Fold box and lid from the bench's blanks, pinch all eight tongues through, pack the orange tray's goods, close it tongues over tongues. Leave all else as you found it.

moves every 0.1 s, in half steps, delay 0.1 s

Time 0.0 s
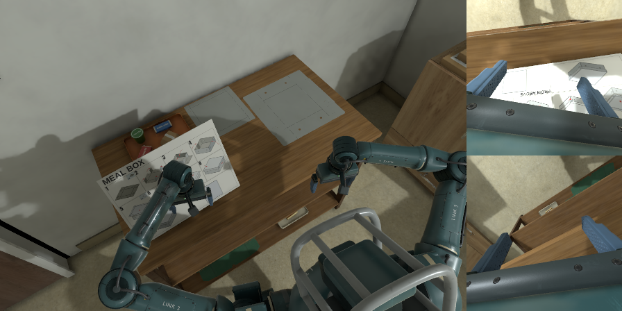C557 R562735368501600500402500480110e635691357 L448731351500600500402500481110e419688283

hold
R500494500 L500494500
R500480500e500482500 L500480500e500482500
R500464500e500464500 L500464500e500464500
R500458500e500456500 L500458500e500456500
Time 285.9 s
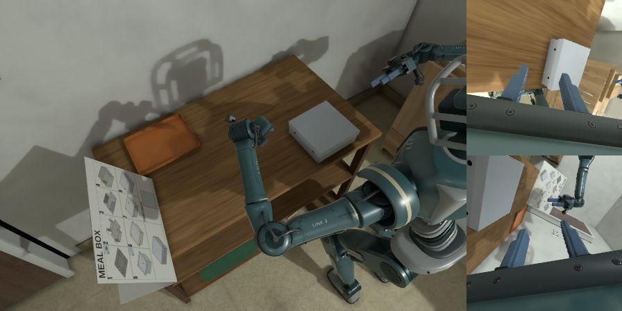C557 R615712462416516448524425439050e728688458 L508714409530579554571444543050e510699313

R537480495535492523500 L458420439520482520500
R539494495538494523500 L457420437521482519500
R539500495538494523500 L458418439521482519500
R537500495534492522500 L463422443519484517500e519504466
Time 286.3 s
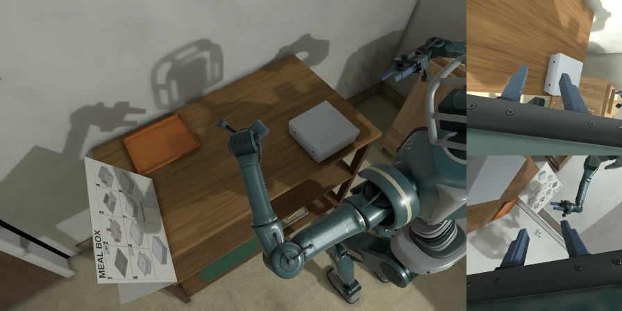C557 R623707461416516448538449423050e735691453 L499697396510573568573448544050e516697300

R523500499522494514500 L475452465513490512500e510508482
R508500499 L489484488
hold
hold
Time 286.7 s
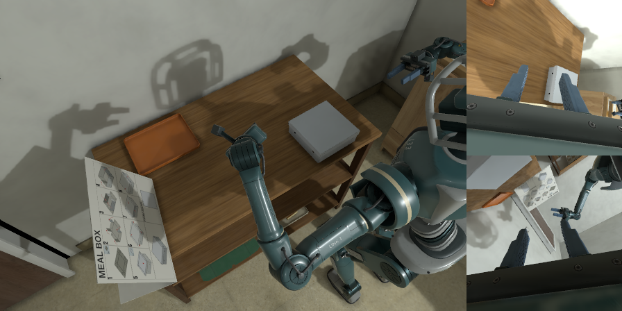C557 R628707460417516447546467417050e738694450 L494686388499566575574450545050e519698296

hold
B500501500
B500503500
B499506499
B499508498
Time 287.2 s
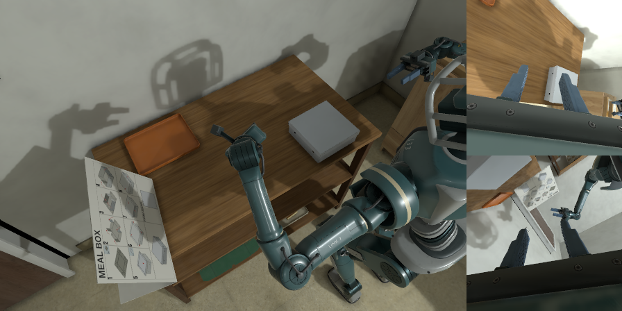C557 R628707460417516447546467418050e738694450 L493686387499566575574450545050e518698295

B499511498
B499513498
B498516497
B498518497
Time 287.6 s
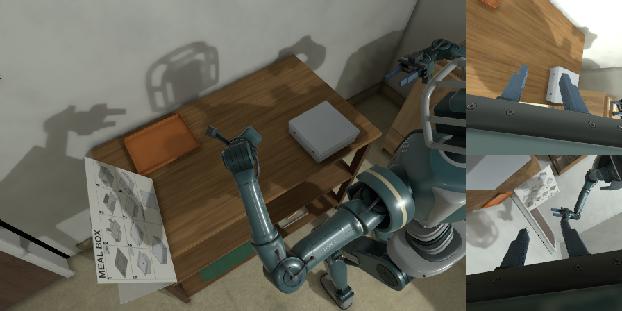C557 R625707457416516448545467417050e735694446 L490686386499566575574450545050e515698294

B498520496
B498522496
B497524495
B497526495
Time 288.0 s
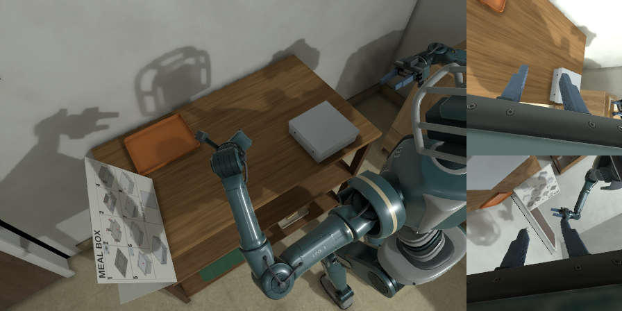C557 R619707453416516449544467417050e729694440 L483686383500566575575450544050e507698290

B497528495
B497530495
B497531494
B497533494
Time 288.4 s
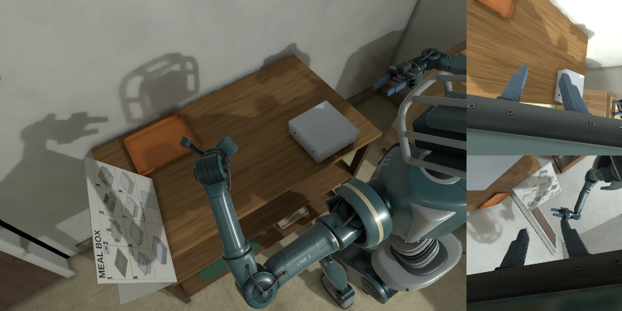C557 R611707446415516450543467416050e721694432 L474686378501566575575450543050e496698285

B497534494
B496536494
B496537493
B496538493
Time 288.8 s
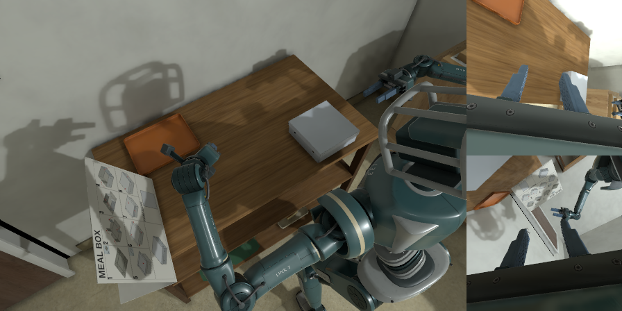C557 R601707438414516451542467415050e710694423 L462686373503566575576450541050e483698280

L500500500 B496539493
B496539493
B496540492
B496541492
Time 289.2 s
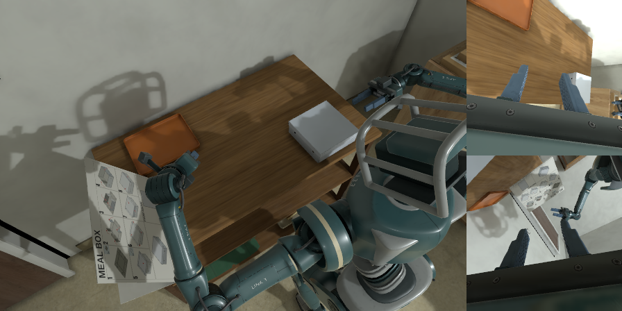C557 R589707429413516453540467415050e698694411 L449686367504566575577450540050e468698273

B496541492
B496541493
B496541493
B496542492
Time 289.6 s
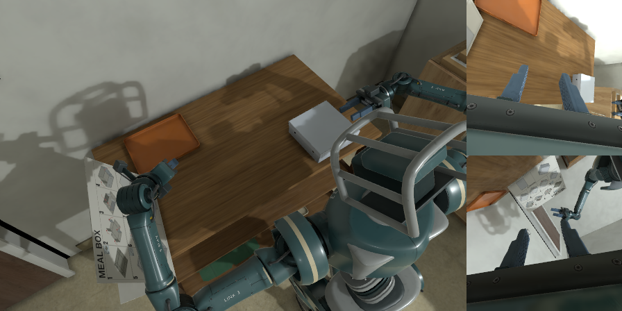C557 R576707421412516455538467414050e685694400 L435686361506566575578450538050e452698267

B496541492
B495541493
B495540493
B496540493
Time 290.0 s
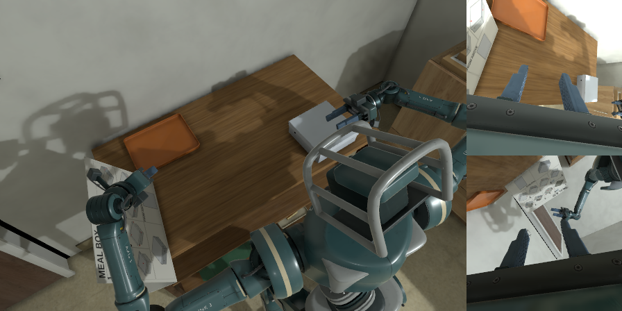C557 R563707412411516457536467413050e671694389 L421686356508566575579450536050e436698261

B497539493
B497538493
B496536493
R500500500 B496535493
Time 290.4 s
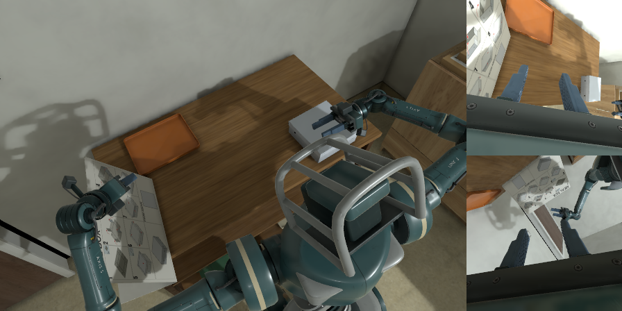C557 R551707404410516459534467412050e658694379 L407686351509566574579450535050e420698256

B496534494
B497533494
B497531494
B497529494
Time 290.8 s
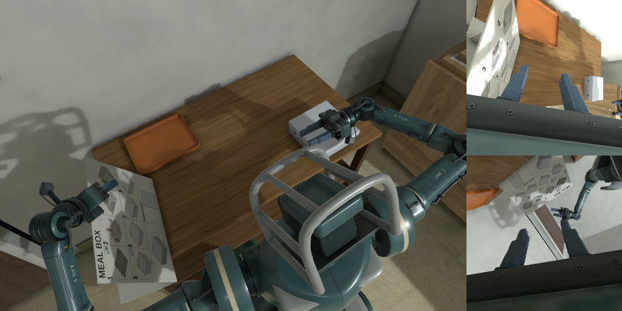C557 R540707397409516461533467412050e647694370 L395686346511566574580450533050e406698252

B497527495
B497526496
B497524496
B498522496
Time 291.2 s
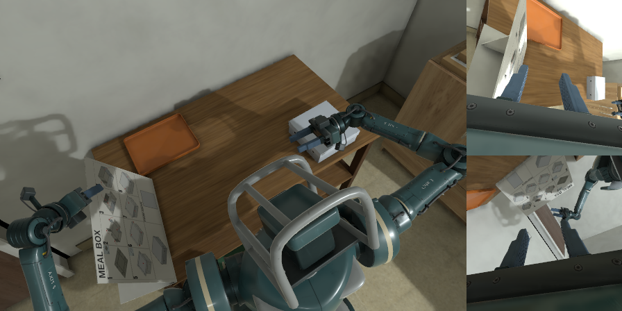C557 R532707392409516462531467411050e637694363 L387686344512566574580450532050e395698248

B498519496
B498517497
B498515497
B499512498
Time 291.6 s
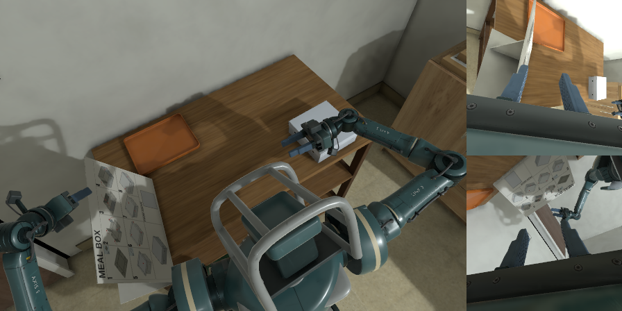C557 R524707388408516463530467411050e630694358 L378686341513566574581450531050e387698246

B499510498
B499508499
B500506499
hold
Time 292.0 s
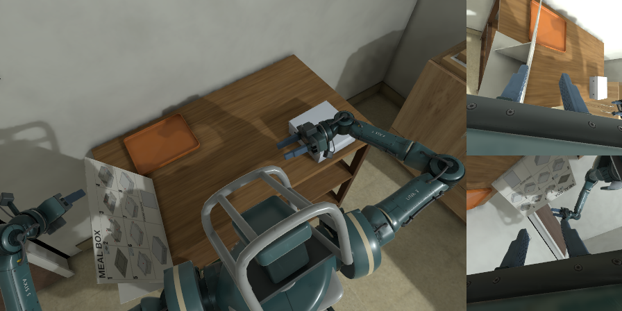C557 R520707386408516464530467411050e627694355 L375686340513566574581450531050e382698245

hold
hold
hold
hold
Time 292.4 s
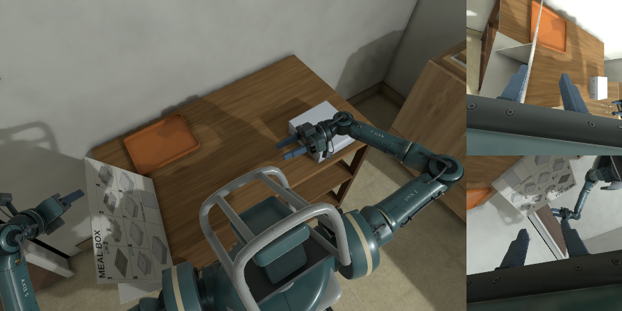C557 R520707386408516464530467410050e626694355 L374686340513566574581450530050e382698245

hold
L497520498
L492542493
L489552491
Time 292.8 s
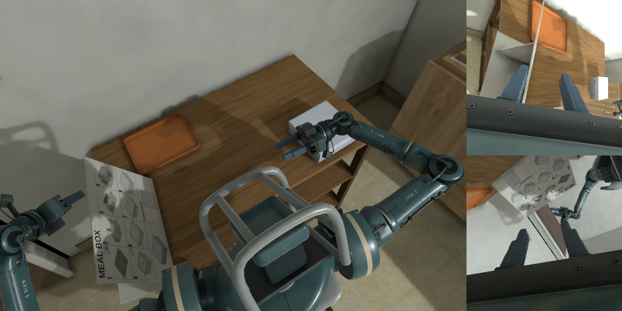C557 R520707386408516464530467411050e626694355 L373689340513566574581450531050e382699244

L491548492
L495530497
L499512497
hold
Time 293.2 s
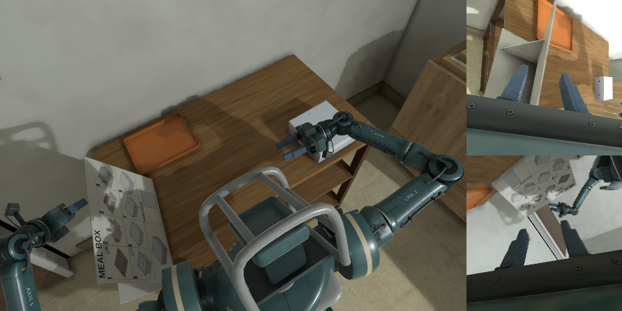C557 R520707386408516464530467410050e626694355 L372697338513566574581450530050e385699238

hold
L509512505
L520528510
L524540510
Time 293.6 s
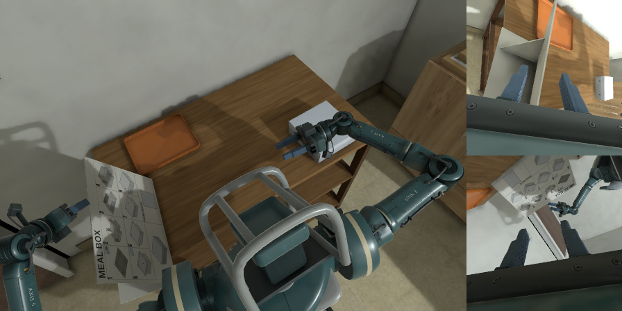C557 R520707386408516464530467410050e626694355 L373699339513566574581450530050e386699237

L525544508
L521538508
L516528505
L508514502
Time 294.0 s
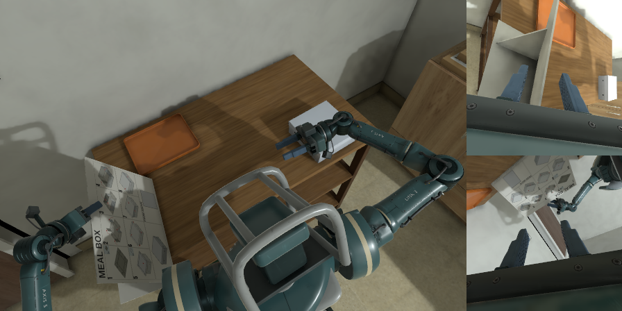C557 R520707386408516464530467410050e626694355 L378707341513566574581450530050e388699234

hold
L500500500
L500500500498500499462
hold
hold
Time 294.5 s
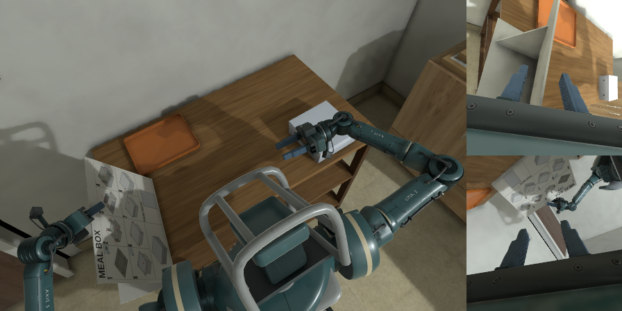C557 R520707386408516464530467410050e626694355 L379708341513567573581450531047e388699233

hold
hold
hold
L500500500500500500488
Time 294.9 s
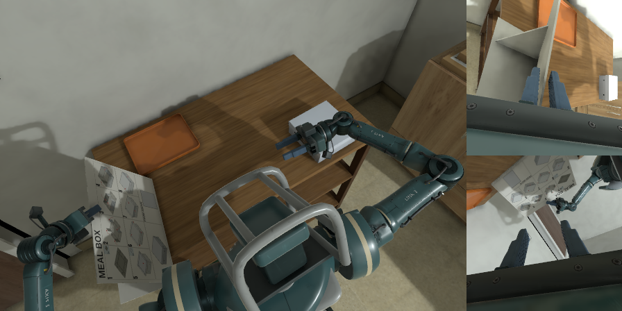C557 R520707386408516464530467410050e626694355 L379708341513567573581450531012e388699233

hold
hold
hold
L500498500501500498500
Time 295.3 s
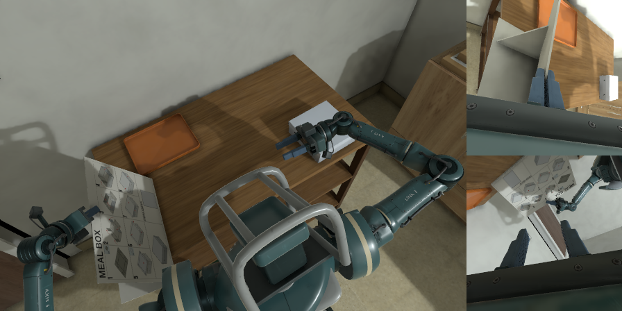C557 R520707386408516464530467410050e626694355 L379708341513567573581451531003e388699233

L500492500
L500482500
L500470500
L500466500e490506513
